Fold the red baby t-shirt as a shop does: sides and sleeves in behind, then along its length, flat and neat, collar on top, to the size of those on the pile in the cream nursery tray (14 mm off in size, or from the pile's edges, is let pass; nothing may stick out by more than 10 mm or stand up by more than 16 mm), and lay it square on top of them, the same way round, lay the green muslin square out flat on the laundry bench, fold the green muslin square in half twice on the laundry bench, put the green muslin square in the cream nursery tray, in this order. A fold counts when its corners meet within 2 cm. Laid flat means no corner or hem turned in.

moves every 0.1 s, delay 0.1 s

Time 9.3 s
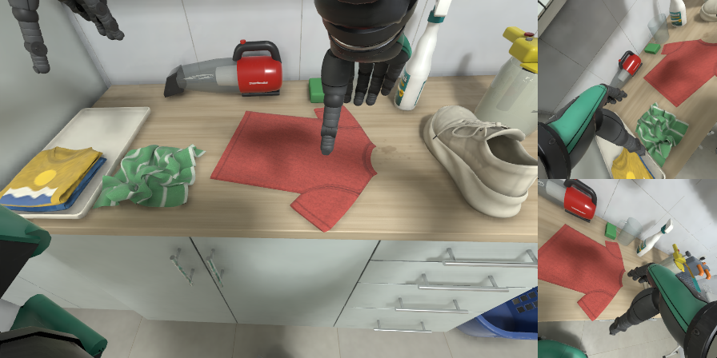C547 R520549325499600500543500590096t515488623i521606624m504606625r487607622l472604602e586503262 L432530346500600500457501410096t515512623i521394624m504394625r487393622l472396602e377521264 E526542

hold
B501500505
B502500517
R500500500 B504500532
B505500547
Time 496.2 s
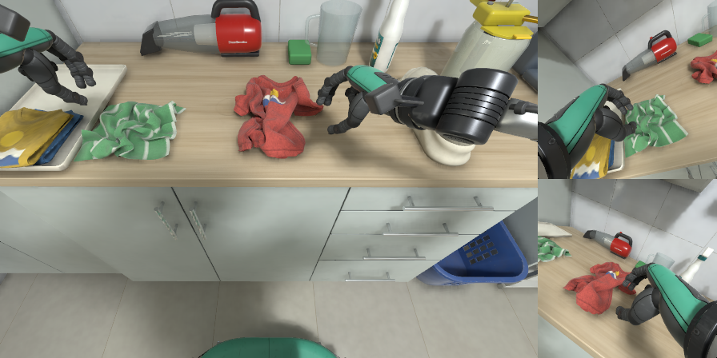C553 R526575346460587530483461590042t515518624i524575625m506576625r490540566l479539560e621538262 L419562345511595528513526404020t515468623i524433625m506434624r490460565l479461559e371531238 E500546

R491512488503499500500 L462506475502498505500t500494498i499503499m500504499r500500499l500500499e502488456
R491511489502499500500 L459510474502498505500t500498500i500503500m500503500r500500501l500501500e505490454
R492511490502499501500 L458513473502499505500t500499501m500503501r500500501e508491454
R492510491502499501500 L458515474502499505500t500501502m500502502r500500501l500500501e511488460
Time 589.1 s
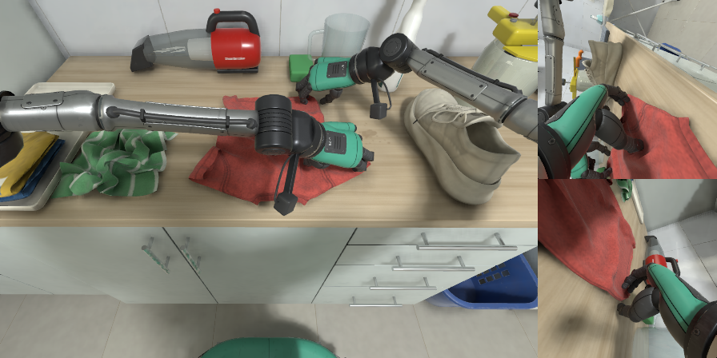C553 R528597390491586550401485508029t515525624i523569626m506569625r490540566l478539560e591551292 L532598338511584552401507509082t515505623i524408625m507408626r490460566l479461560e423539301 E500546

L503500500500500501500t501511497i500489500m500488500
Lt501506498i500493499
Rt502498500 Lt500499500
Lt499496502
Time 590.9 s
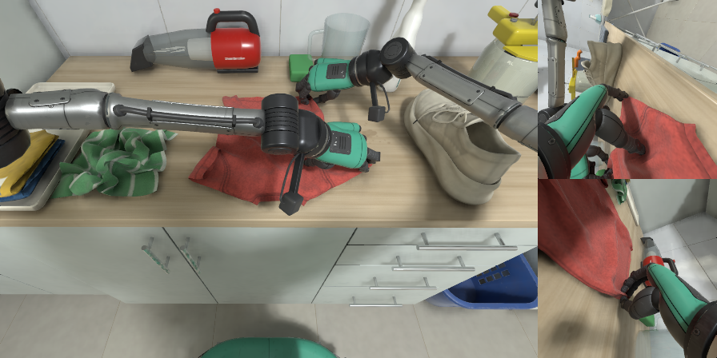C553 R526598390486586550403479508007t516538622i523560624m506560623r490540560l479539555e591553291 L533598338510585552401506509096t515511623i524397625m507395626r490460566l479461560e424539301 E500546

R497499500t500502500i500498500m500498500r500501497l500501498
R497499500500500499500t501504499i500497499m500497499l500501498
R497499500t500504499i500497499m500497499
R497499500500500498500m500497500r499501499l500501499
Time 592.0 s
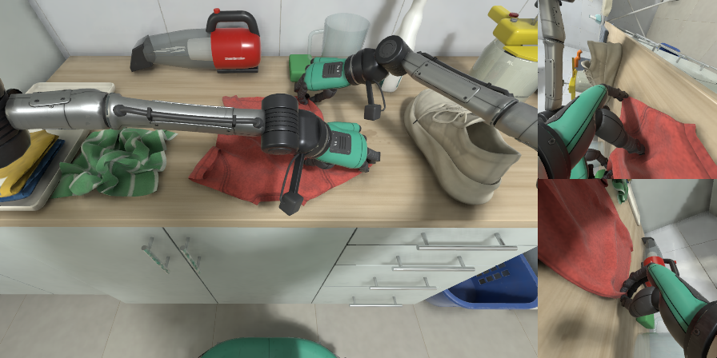C553 R525597391488586550402481509000t516542622i523556624m506555623r490543556l478542551e590553292 L533598338510585552401506509096t515511623i524397625m507395626r490460566l479461560e424539301 E500546

Rt501507498i499495499m499497499
hold
Rt501508497m499496499
Rt501509497i499494498m500496499
Ri499493498
R500499500500499499500t501510496 L500497500
R500498500499497498500t501511496i499492497m500496498 L501491500500499501500
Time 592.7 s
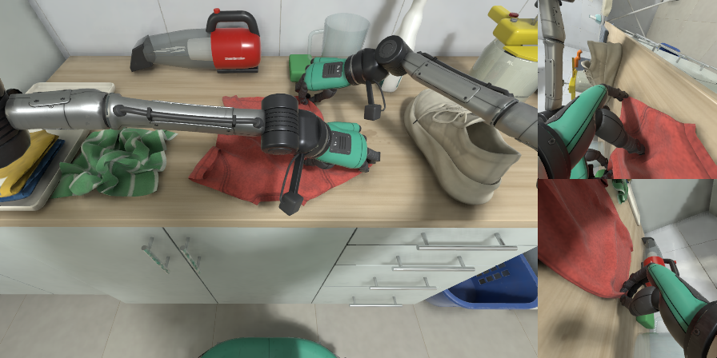C553 R525597390488586549402481508000t516542622i523555625m506552623r490543556l478542551e590553292 L533598338510585552401506509096t515511623i524397625m507395626r490460566l479461560e424539301 E500546

R500498501497494497500t501512495m500495498 L502489500
R500497501496493496500 L502491500500499501500
R499496501496492495500t501513495i499492497 L503494500500498501500t500499501i500499500m500502500
R499497500496492495500 L504496500500497500500i500499500
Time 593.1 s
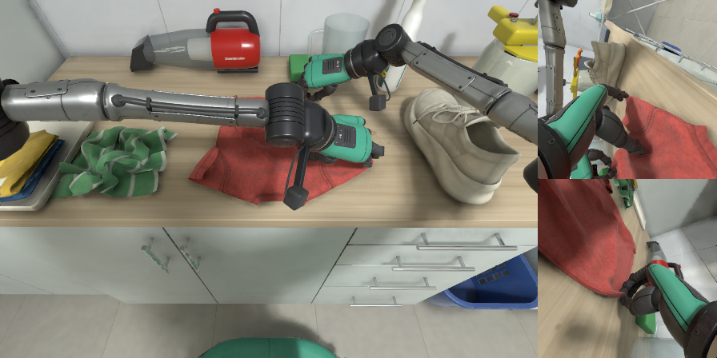C553 R525597391488589545401487500000t516542622i523555625m506551623r490543556l478542551e586551294 L534594338508585552400505507096t515511623i524397625m507395626r490460566l479461560e425537301 E500546

R499497501496493496500t501514495i498491497m499496498 L506499500t500496501i500503500m500504500
R500497501497494496500m499495498 L509500500501498500500t500494502i500501501m500501500
R500497500498495497500t501515494 L511499500501497500500t500489502i500503501m500503500r500500498l500500498
Rt501514494i498490496 L512499500501496499500t500496500i500500499m500504500r500500501l501500500
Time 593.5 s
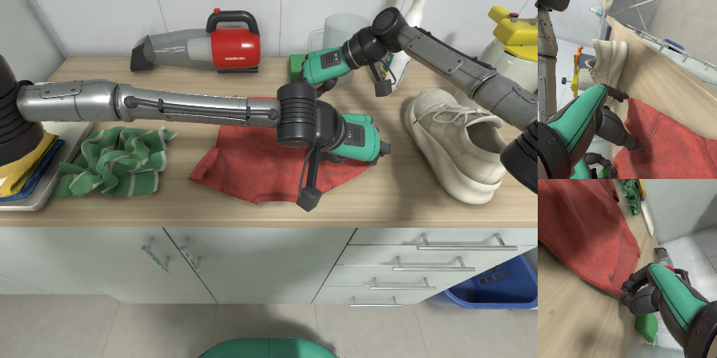C553 R524595391489591539401492490000t516543622i524555625m505548622r490543556l478542551e579548298 L537594338506585553400505504092t515506625i524400626m507398626r490460566l479461560e428538302 E500546

Ri498489496 L513500500501496499500t500493500i500507500m500509500r500500501
Rm500498499 L513500500501496500500t500500499i500508499m500505500r500500501l500500501
R500500500 L513499500502496500500t500495500m500507500
L513500500502495500500t500493500i500506499
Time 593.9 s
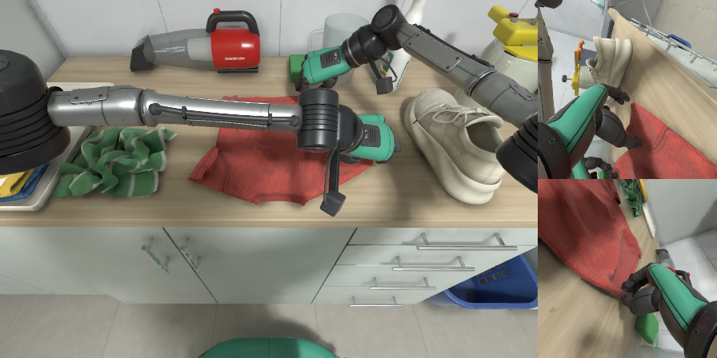C553 R524595391489592538401493489000t516544622i524555625m505548622r490543556l478542551e578548299 L542593339503584554400505498078t515500625i523408626m507405626r490460566l479461560e434540303 E500546

Rm500497499 L512500500501495499500t500490500i500510500m500510500
L511500500501495499500t500492499i500505500m500510500
L509500500501496500500t500492500i500505500m500510500e513499501
L508500500500497501500t500498500i500505500m500505500
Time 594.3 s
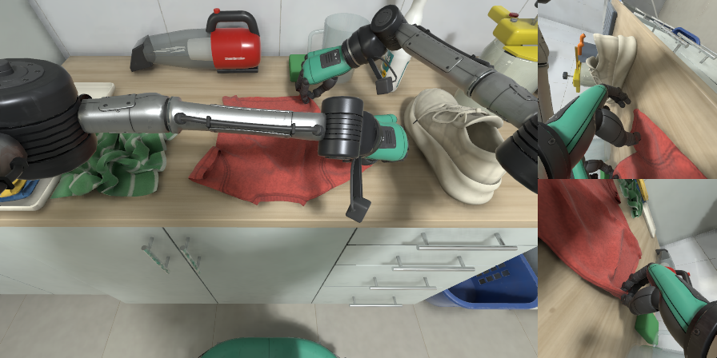C553 R524596391489592538401493489000t516544622i524555625m505547622r490543556l478542551e578548299 L547594339499583556401506490059t515489625i524415625m506416626r490460566l478461560e440542303 E500546

L505500500500497501500t500497500i500505500m500505500
L503502499500498500500t500497500i500505500
L502504499501498499500i500505500m500504500
L501505500501498499500t500501500i500501500m500501500
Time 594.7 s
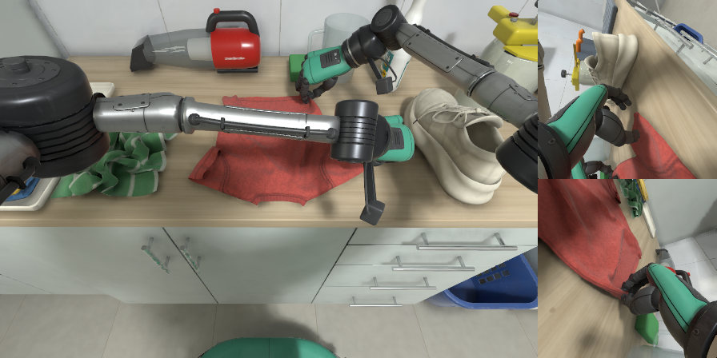C553 R524596391489592538401493489000t516544622i524555625m505547622r490543556l478542551e578548299 L549594339497583556401505486049t515486625i523421625m506422626r490460566l478461560e444542304 E500546

L501507499500499499500t500495499i500503500m500504499r500500499l501500499
L501508499500499499500t500498500m500501500r499500500l501500500
L500506500500499499500t500495499i500503499m500503499
L500502500t500499500i500501500m500499500
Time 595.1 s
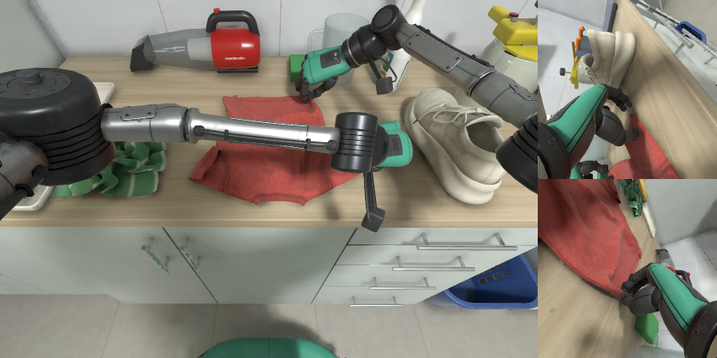C553 R524596391489592538401493489000t516544622i524555625m505547622r490543556l478542551e578548299 L550597339497583556401507484043t515482624i523424625m506425625r490460566l479461559e444545303 E500546

hold
Lt500501500r501500500
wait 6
L498500499500501499500t500499500i500501500
L497501499500502498500t500495500i500503500m500502500r500500499l500500499
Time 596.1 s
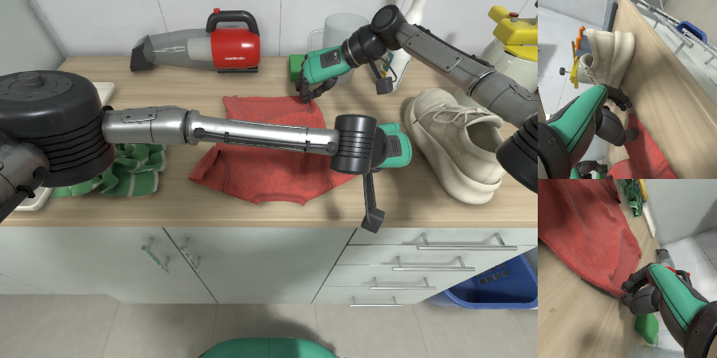C553 R524596391489592538401493489000t516544622i524555625m505547622r490543556l478542551e578548299 L550598339497583556402507484042t515482624i523425625m506424625r491460566l479461560e444545303 E500546

L497500499501501498500t500498500r499500500l499500500
L497500499t500496500i500505500m500504500l499500500
L497500499500500498500t500497500i500505500m500504500l500500501
L497500500i500505500m500504500l501500500
